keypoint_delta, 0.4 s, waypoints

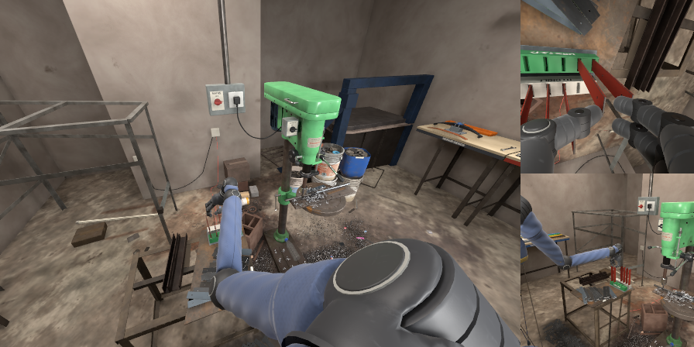R -282 840 886, -47 88 10, -83 -40 -39, 13, tips 0 -18 177, 15 17 178, -15 17 178. Base. Head -45 32. Camera 1084, 0 53 85, 100 0 0

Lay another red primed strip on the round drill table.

R474468509558511521552526523t500500500i500500500m500500500 B500500500 E501500
